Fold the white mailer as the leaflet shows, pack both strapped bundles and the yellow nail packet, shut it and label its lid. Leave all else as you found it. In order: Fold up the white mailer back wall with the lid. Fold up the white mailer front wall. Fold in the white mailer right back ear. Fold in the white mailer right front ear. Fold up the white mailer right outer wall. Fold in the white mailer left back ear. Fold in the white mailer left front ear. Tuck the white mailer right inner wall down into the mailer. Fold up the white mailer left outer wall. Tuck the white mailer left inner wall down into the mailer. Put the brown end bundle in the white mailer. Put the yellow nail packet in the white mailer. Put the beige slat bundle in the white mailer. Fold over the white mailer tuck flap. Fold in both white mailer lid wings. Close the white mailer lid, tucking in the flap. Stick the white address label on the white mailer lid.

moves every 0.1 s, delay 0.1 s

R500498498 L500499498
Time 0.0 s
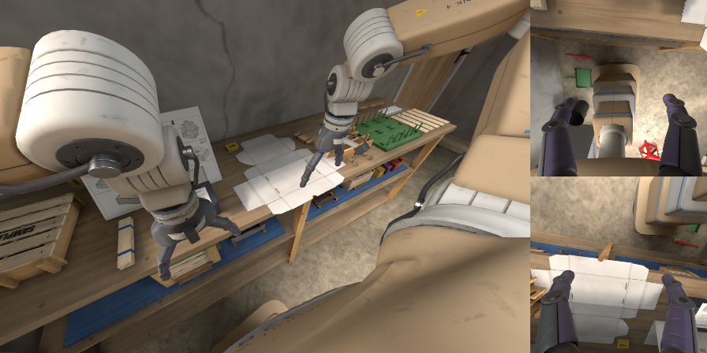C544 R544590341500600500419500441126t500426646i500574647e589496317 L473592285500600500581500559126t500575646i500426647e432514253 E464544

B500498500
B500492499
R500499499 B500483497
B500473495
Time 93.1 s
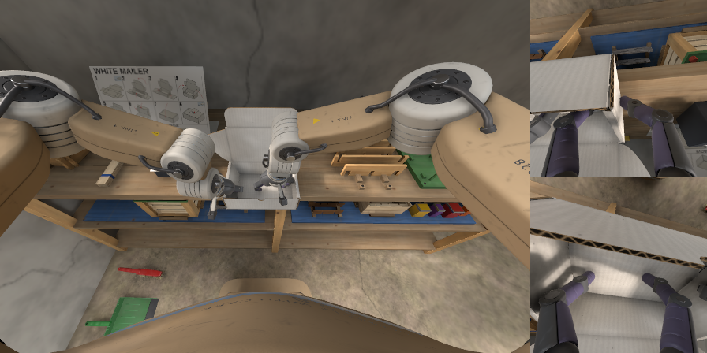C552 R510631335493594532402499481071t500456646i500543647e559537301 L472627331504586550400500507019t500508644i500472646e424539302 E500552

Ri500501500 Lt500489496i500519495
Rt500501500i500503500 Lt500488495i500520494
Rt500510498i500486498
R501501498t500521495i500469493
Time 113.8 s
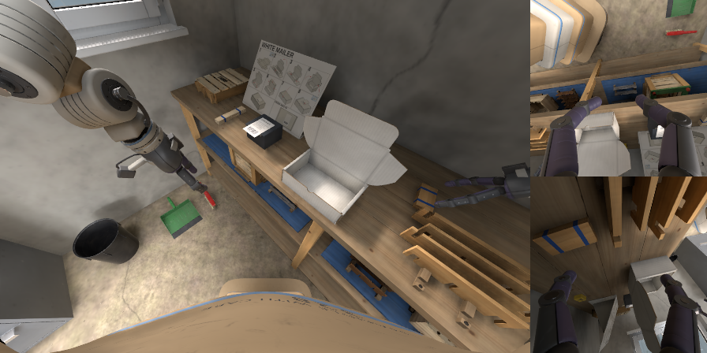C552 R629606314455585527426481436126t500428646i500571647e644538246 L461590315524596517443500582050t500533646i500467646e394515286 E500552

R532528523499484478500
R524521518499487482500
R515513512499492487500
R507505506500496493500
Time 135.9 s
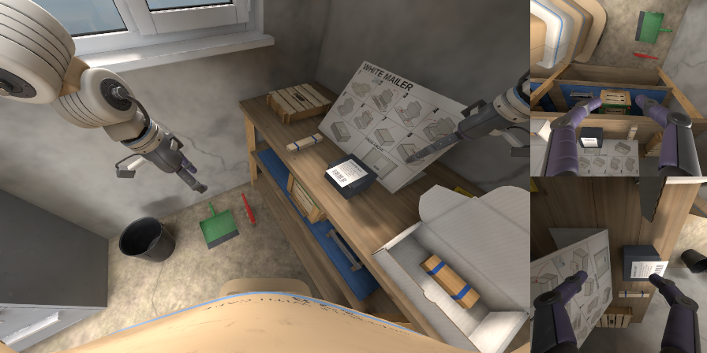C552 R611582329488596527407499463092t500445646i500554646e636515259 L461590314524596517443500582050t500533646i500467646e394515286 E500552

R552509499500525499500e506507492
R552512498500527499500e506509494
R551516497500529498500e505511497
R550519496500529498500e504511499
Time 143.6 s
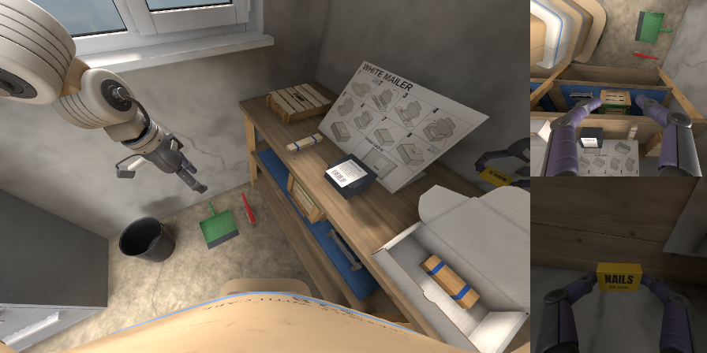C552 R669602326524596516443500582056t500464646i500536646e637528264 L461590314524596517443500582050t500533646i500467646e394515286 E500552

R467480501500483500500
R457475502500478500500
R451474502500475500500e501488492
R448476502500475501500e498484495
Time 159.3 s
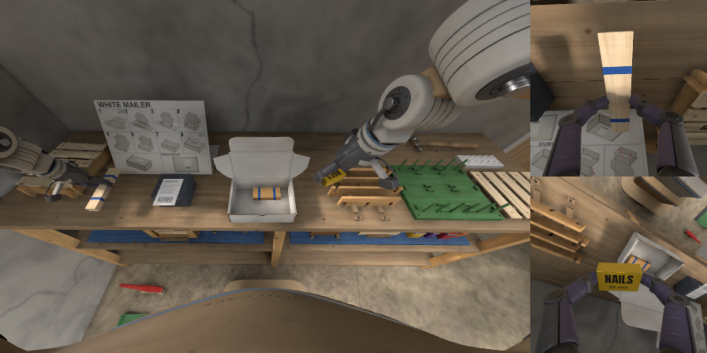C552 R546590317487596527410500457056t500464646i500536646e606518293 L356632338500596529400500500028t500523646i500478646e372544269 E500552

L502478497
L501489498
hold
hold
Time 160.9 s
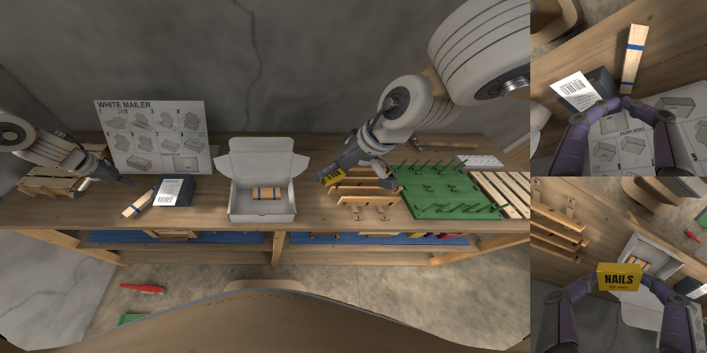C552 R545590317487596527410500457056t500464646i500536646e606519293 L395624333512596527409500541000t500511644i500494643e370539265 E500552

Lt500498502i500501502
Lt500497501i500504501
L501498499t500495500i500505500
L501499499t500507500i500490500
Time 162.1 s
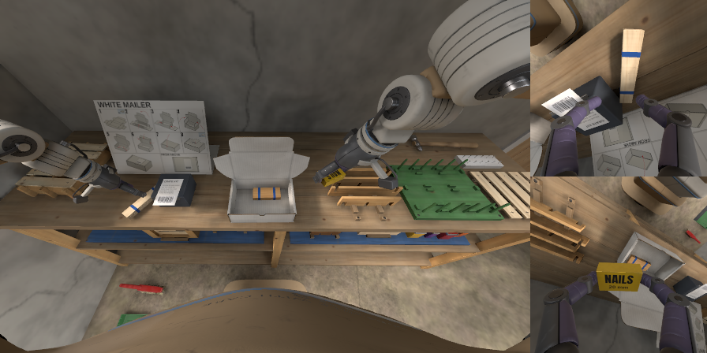C552 R545590317487596527410500457056t500464646i500536646e606519293 L390633333514596526412500547051t500534646i500466647e370542266 E500552

L487515498501504500500
L489513498500503500500
L493509499500502500500
L496505499
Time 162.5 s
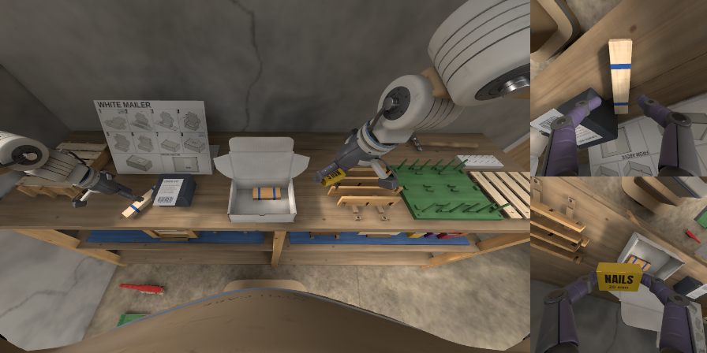C552 R545590317487596527410500457056t500464646i500536646e606519293 L384640333515596525414500552052t500534646i500466647e371545267 E500552

hold
hold
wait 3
L500498499
hold
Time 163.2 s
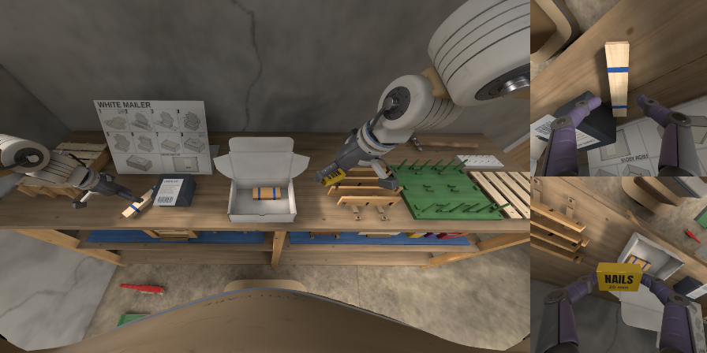C552 R545590317487596527410500457056t500464646i500536646e606519293 L384641333515596525415500552052t500534646i500466647e371546267 E500552

hold
L501501499
L502505500500501500500
L503511501
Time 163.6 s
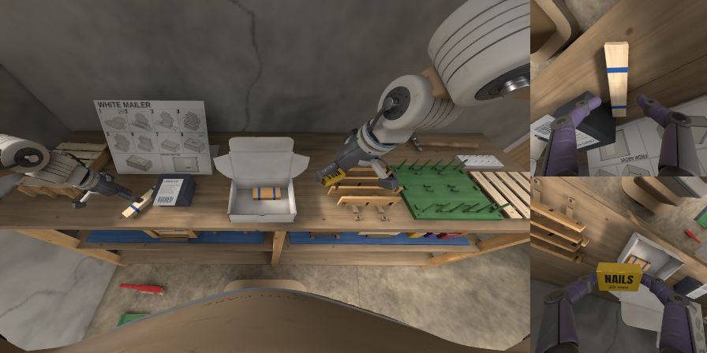C552 R545590317487596527410500457056t500464646i500536646e606519293 L383642333515596525415500552052t500534646i500466647e372546267 E500552

L503514503
L504516503
L504516504
L504515503
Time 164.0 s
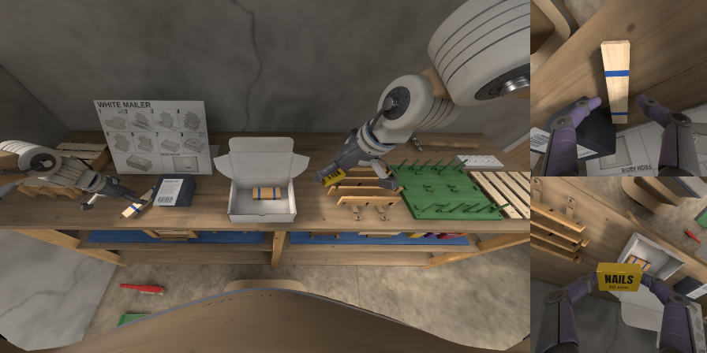C552 R545590317487596527410500457056t500464646i500536646e606519293 L384647334516596525415500553052t500534646i500466647e373549270 E500552

L503512502
L502507501
L502503500
L502500500
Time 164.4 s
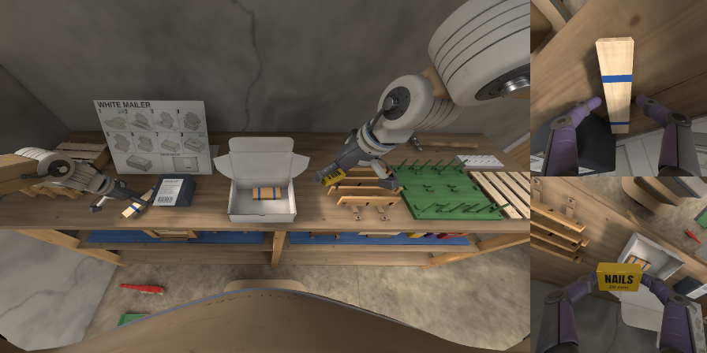C552 R545590317487596527410500457056t500464646i500536646e606519293 L385653335516596525415501553052t500534646i500466647e376553273 E500552

hold
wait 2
Lt500495500i500505500
hold
Lt500495500i500505500
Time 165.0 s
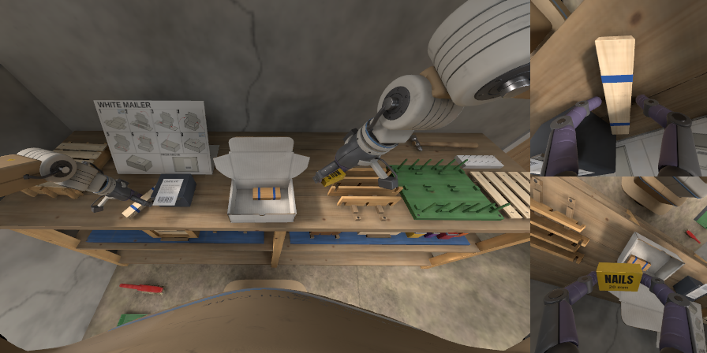C552 R545590317487596527410500457056t500464646i500536646e606519293 L385653336516596525415500553048t500532646i500468647e376553273 E500552

Lt500494500i500505500
Lt500494500i500506500
Lt500494500
Lt500494500i500506500
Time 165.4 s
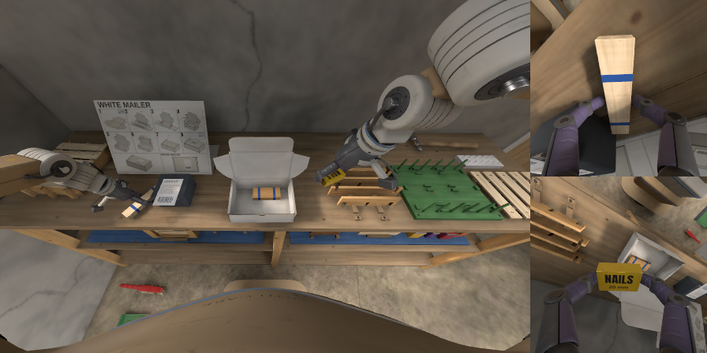C552 R545590317487596527410500457056t500464646i500536646e606519293 L385653336516596525415500553038t500527646i500472647e376553273 E500552

Lt500494500i500506500
Lt500497500i500502500
Lt500492497i500511496
Lt500485494i500522492
Lt500479491i500530487
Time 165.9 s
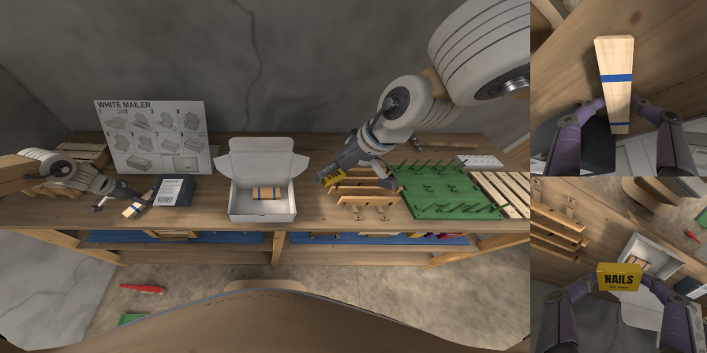C552 R545590317487596527410500457056t500464646i500536646e606519293 L385653336516596525415500553030t500523646i500476647e376553273 E500552

Lt500480492
Lt500483494i500526490
Lt500489496i500517494
Lt500491497i500514496
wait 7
L500498499
L500493499
L499486498
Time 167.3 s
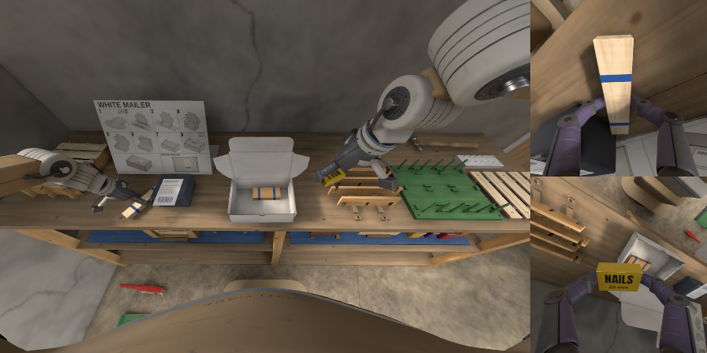C552 R545590317487596527410500457056t500464646i500536646e606519293 L385653336516596525415500553029t500522646i500477647e376553273 E500552

L499478498
L498474498
L497470498t500489496i500517494
L497466497t500487496i500520493
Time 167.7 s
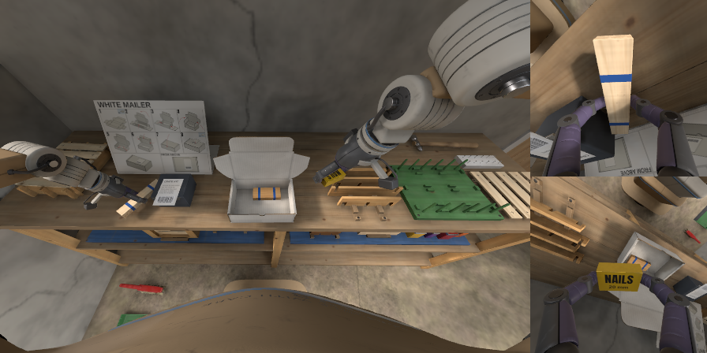C552 R545590317487596527410500457056t500464646i500536646e606519293 L384645335515596525415500553029t500522646i500477647e373548270 E500552

L498462496t500485495i500523491
L498460496t500483494i500526490e495480494
L498464496t500481493i500528488
L499473497t500480492i500529487
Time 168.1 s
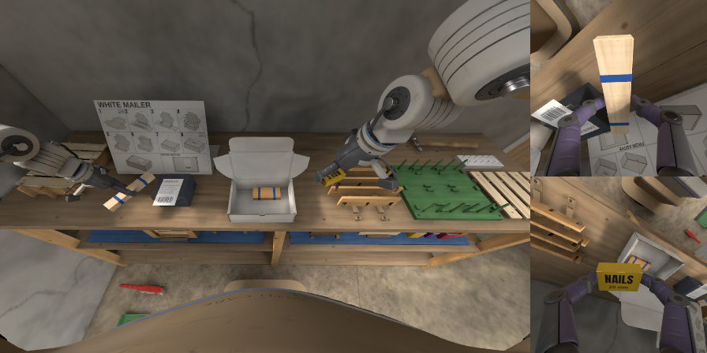C552 R546590317487596527410500457056t500464646i500536646e606519293 L383631334516596525415500553028t500522646i500477646e370540266 E500552

L500484498
L501492499
hold
hold
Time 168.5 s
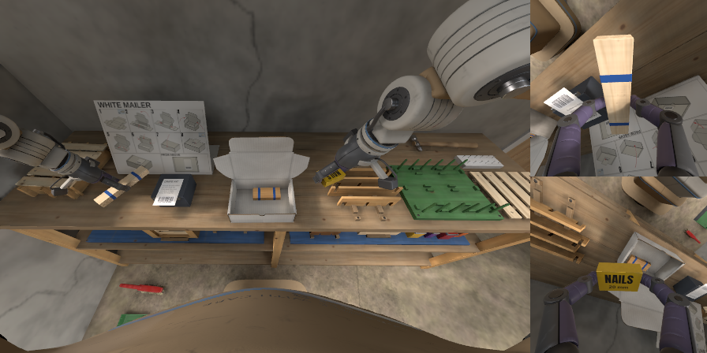C552 R545590317487596527410500457056t500464646i500536646e606519293 L382625334516596525415500553028t500521646i500477646e370539265 E500552

hold
L508498498500501500500
L516498497500504500500
L530498495500507500500
L541498494500510500500
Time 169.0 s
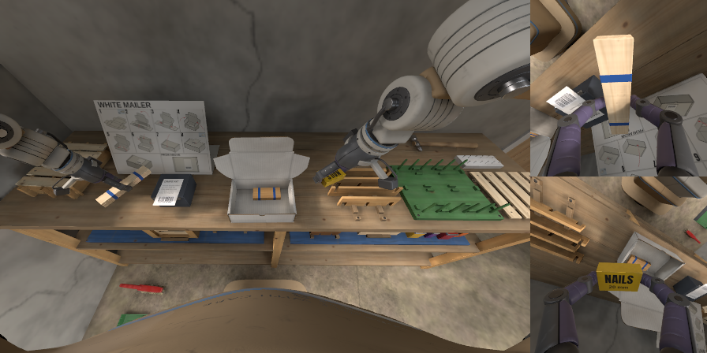C552 R546590317487596527410500457056t500464646i500536646e606519293 L385625334516596524416500555028t500521646i500477646e370539265 E500552

L550498493500512500500
L553497493500512500500
L553498492500512500500
L553498492500513500500e513496520
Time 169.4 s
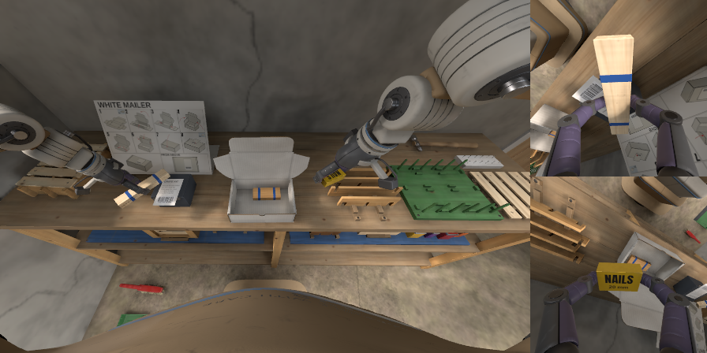C552 R546590317487596527410500457056t500464646i500536646e606519293 L403625332519596522425500566028t500521646i500477646e372539268 E500552

L554498493500513500500
L554497493500513499500
L552498493500512499500
L553497493500513500500
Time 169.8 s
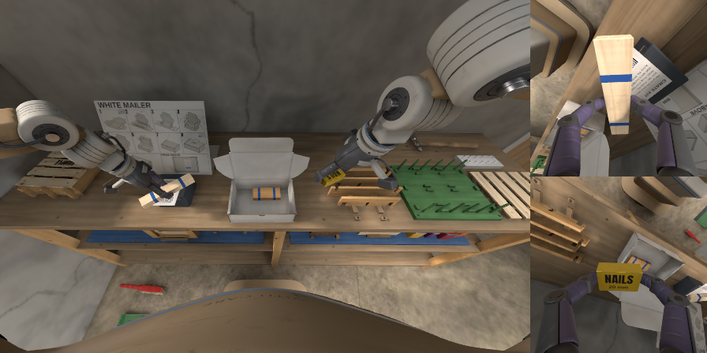C552 R545590317487596527410500457056t500464646i500536646e605519293 L424625329523596518438500579028t500521646i500477646e377538276 E500552

L554498494500513500500
L553498495500513500500
L553498495500512499500e533498527
L552497496500512499500
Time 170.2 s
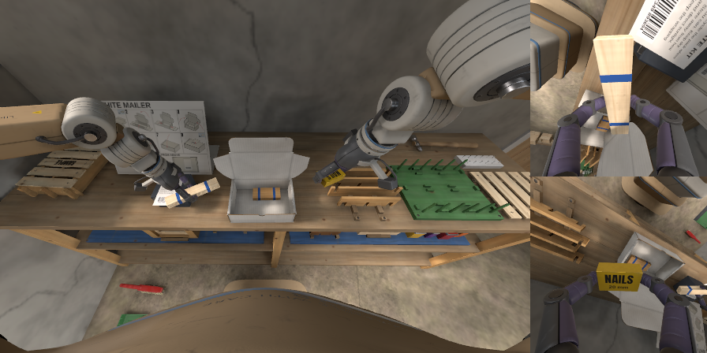C552 R545590317487596527410500457056t500464646i500536646e605519293 L449625326526596513456500590028t500521646i500477646e391539289 E500552

L551497496500512500500
L552498496500513500500
L552498496500513500500
L552498496500512499500
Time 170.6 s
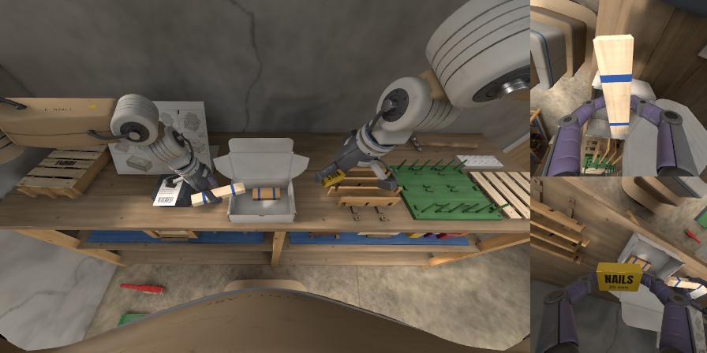C552 R545590317487596527410500457056t500464646i500536646e605519293 L468625325527596508470500595028t500521646i500477646e403539296 E500552

L552498496500512499500
L550498497501512500500
L545501498500511500500
L540506499499510499500
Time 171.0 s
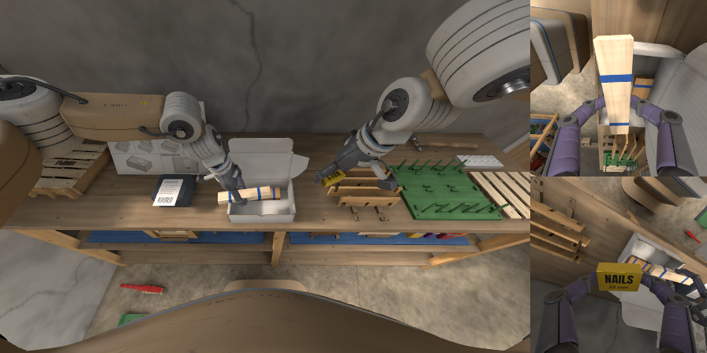C552 R545590317487596527410500457056t500464646i500536646e605519293 L489625324529596503487500599028t500521646i500477646e421539302 E500552

L528514502497507499500
L517520504496504499500
L507526505495502500500
L501528505496500500500
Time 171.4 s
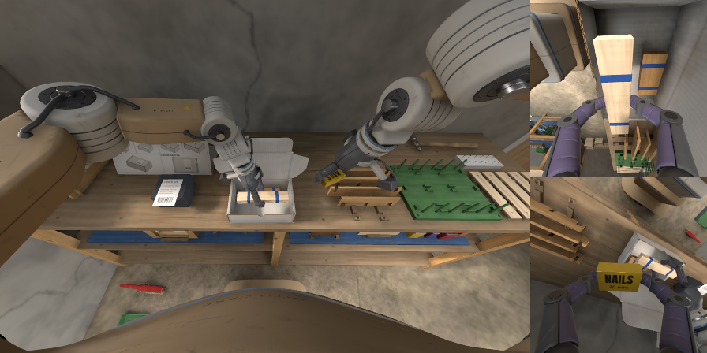C552 R545590317487595527410500457056t500464646i500536646e605519293 L502632325529595495498506600028t500521646i500477646e439545302 E500552

L499529504496500499500
L498528502496500499500
L498524501497500500500
L499520500
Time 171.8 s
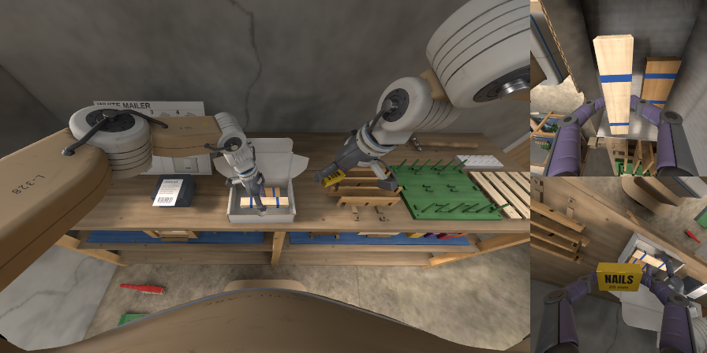C552 R545590317487595527410500457056t500464646i500536646e605519293 L502643327530595489499512599028t500521646i500477646e444551301 E500552

L499516499499500500500
L499514498
L499509498
L498505499501499500500
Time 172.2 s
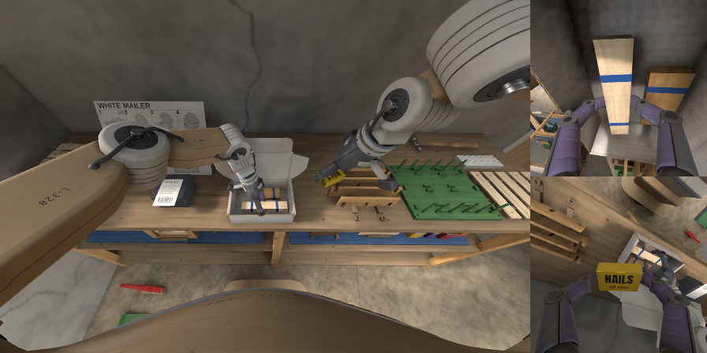C552 R545590317487595527410500457056t500464646i500536646e605519293 L502651327529595486499514599028t500521646i500477646e450557299 E500552

L498501499
hold
L499499498
hold
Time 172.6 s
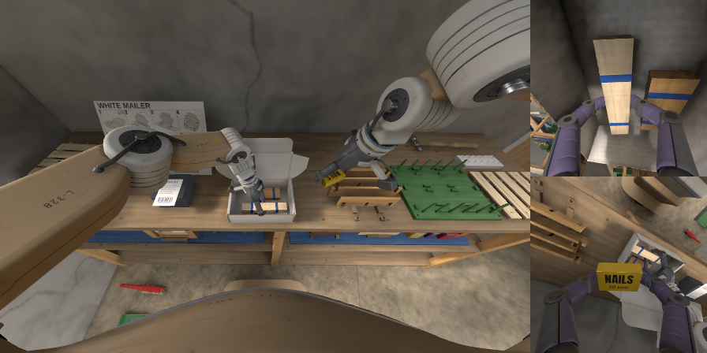C552 R545590317487595527410500457056t500464646i500536646e605519293 L502652327529595487498514599028t500521646i500477646e450558299 E500552

hold
Lt500485495i500523492
Lt500495499i500508498
Lt500501500i500499500
Lt500503500i500497500
Lt500505500i500496500
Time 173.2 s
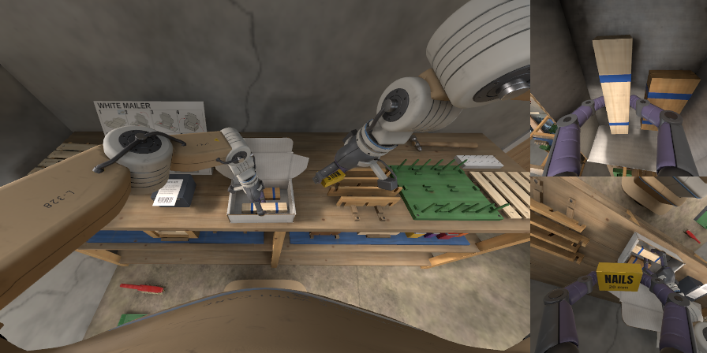C552 R545590317487595527410500457056t500464646i500536646e605519293 L502652327529595488498514599030t500522646i500475647e450558299 E500552

hold
Lt500505500
Li500500499
Lt500504501
